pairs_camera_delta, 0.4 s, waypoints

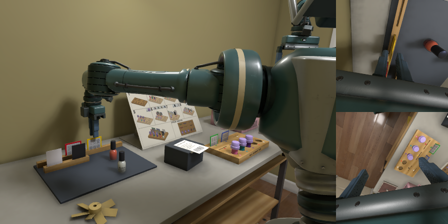R 462 -150 843, -5 97 24, -99 -7 8, 110. L -298 86 930, -5 97 25, 69 21 -70, 18. Base. Camera 414, 5 -97 -24

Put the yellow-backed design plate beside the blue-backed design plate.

R: position x=+0 y=+0 z=+0 | L: position x=-2 y=+28 z=+8 | base forward=+0 left=+0 turn_left=+0.0
